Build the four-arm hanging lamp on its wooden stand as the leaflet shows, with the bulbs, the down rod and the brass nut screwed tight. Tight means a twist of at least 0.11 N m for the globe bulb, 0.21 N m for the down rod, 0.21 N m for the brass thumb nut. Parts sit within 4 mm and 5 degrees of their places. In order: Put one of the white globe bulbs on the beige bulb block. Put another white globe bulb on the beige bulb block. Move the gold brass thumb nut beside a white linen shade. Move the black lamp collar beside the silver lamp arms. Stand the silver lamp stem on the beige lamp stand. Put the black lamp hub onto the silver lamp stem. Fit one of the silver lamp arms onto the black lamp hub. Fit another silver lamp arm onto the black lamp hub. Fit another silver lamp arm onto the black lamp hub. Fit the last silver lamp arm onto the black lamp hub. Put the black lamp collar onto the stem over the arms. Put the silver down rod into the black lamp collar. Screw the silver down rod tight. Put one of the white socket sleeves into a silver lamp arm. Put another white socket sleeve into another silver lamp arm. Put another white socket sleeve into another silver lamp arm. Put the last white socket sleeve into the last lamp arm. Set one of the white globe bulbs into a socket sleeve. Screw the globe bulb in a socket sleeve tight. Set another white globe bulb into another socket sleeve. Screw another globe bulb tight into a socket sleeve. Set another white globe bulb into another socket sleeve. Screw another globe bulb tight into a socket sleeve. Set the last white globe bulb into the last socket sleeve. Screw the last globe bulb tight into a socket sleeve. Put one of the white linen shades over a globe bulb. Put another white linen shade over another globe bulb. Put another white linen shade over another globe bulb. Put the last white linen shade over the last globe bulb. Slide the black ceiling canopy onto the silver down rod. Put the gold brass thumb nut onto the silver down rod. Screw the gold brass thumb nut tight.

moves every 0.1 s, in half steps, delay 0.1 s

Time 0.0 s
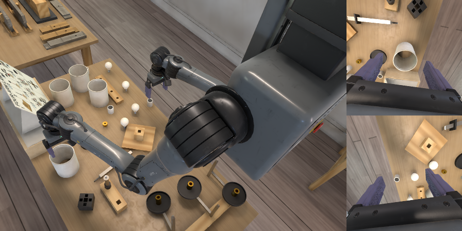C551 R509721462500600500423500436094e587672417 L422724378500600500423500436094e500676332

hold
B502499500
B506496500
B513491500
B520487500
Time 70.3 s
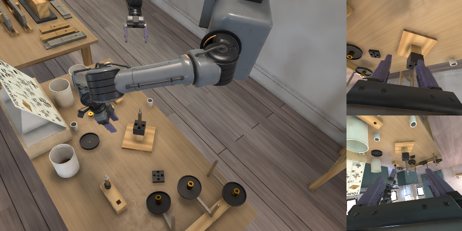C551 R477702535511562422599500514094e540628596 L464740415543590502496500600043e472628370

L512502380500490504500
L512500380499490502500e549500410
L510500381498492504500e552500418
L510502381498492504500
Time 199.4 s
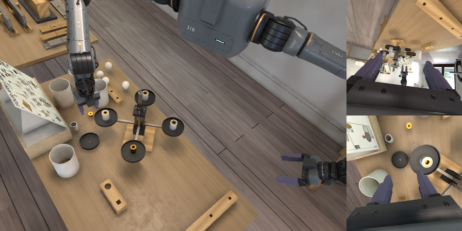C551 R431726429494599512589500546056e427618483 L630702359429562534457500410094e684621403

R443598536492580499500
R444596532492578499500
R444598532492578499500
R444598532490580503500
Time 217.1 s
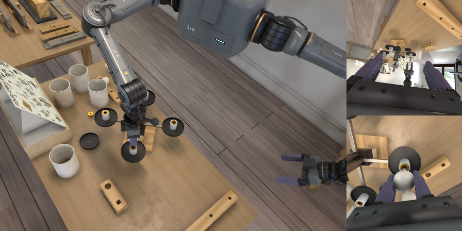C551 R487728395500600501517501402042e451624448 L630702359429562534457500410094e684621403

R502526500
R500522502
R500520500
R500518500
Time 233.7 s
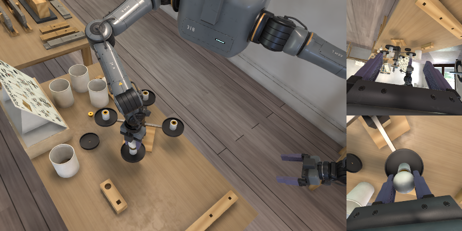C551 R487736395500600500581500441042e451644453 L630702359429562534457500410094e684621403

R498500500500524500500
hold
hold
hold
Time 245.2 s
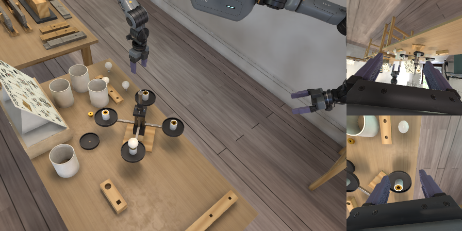C551 R480723505500600500557500582068e438616553 L670702446424562520474500403094e715621499

R429558583500468500500e482538617
R429556583500468500500e492526610
R429556583500468500500e501518601
R429558583500470500500
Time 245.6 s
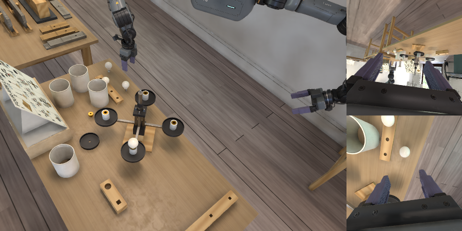C551 R464735524500600500536500593068e436623577 L670702446424562520474500403094e715621499

R429558583500470502500
R431556583500468502500
R431556581500468500500
R430556581500468500500
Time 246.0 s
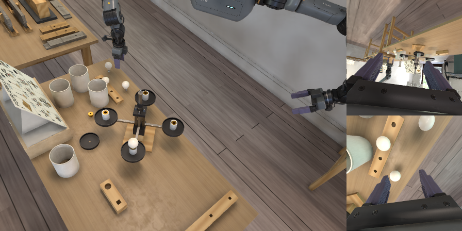C551 R449748542500600500513500599068e438624592 L670702446424562520474500403094e715621499

R430556581498468500500
R432554580500470500500
R444544566500474500500
R456534549500480500500
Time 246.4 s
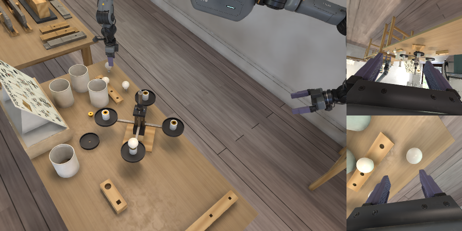C551 R435760559500600500491500600068e439624596 L670702446424562520474500403094e715621499

R468524535500486502500
R479516524500492502500
R491508512500496500500
hold
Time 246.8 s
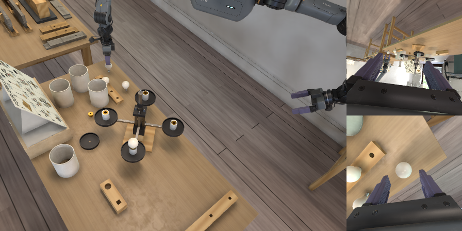C551 R430764565500600500483500599068e439625595 L670702446424562520474500403094e715621499

R500500500
hold
R500504500
R499528498
R499552496e496534460
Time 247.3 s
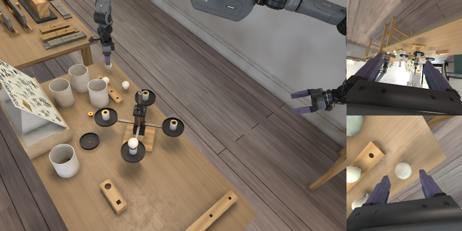C551 R430765565500600500483500599068e438627592 L670702446424562520474500403094e715621499

R501558496e499544463
R504552501
R500530500
hold
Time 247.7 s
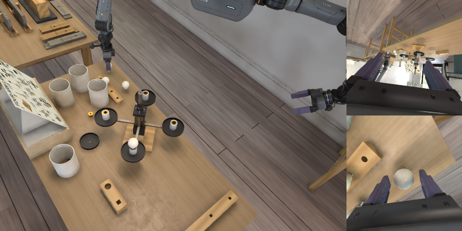C551 R430777565500600500483500599068e438635585 L670702446424562520474500403094e715621499

R498500501
R500500502500500500460
R502500500500500500460
R502500499500500500460
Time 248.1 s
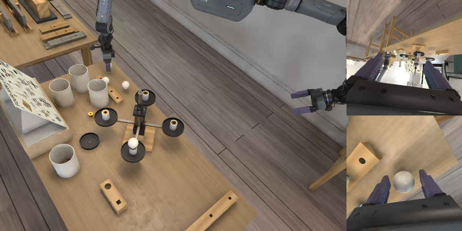C551 R430777565500600500483500599068e438635585 L670702446424562520474500403094e715621499

R500500500500500500460
R500500500500500500460
R500500500500500500490
R500500500500500500490
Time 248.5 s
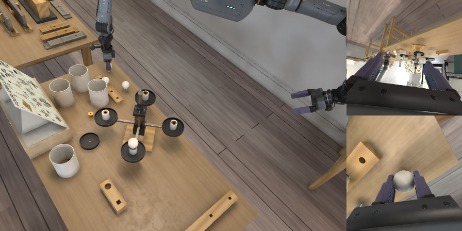C551 R430777565500600500483500599043e438635585 L670702446424562520474500403094e715621499

R500500500500500500490
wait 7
R500474498500498500500
R506448491500494500500
R520440472500478500500
R540444448500462500500
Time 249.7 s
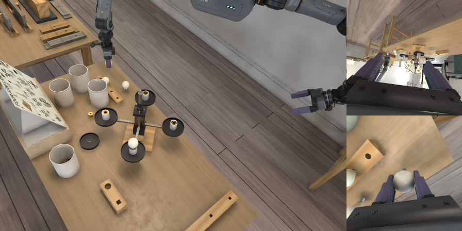C551 R432768562500600500475500597043e438629591 L670702446424562520474500403094e715621499

R558444428500450500500
R565440418500442500500
R567438416500438500500
R567438416500438498500
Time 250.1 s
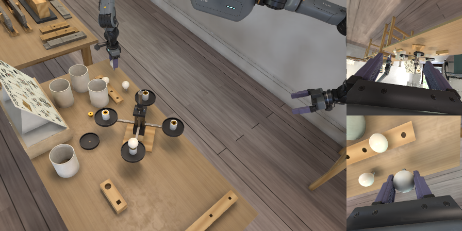C551 R445755545499600500437500578043e438626591 L670702446424562520474500403094e715621499

R567440416500438498500
R567440416500438498500
R567440416500438500500
R567438416500438500500e495498422
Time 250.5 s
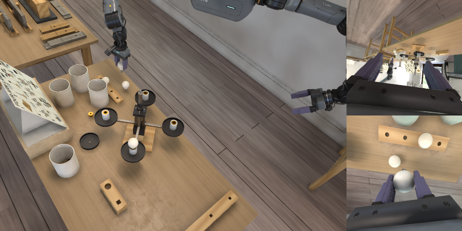C551 R460741526500600499408500540043e436627581 L670702446424562520474500403094e715621499

R567440416502438500500e496494410
R568442414502438500500e502498403
R570448413502436500500
R571454409500436500500
